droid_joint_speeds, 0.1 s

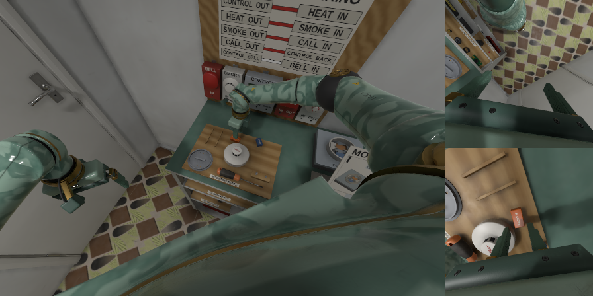R joints 69 36 -100 68 -120 74 -22, 497 -273 913, -1 0 -100, 61 -79 0, 36. L joints 35 44 -42 121 111 -140 109, 359 231 1050, 0 0 -100, 0 100 0, 110. Torso joints 489. Base. Camera 90 -27 1512, 50 -21 -84, -38 -92 0

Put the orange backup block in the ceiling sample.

[-0.16, -0.20, 0.04, -0.36, 0.05, -0.13, -0.07, 0.67, 0.00, 0.00, 0.00, 0.00, 0.00, 0.00, 0.00, 0.00, 0.000, 0.000, 0.000, 0.00]
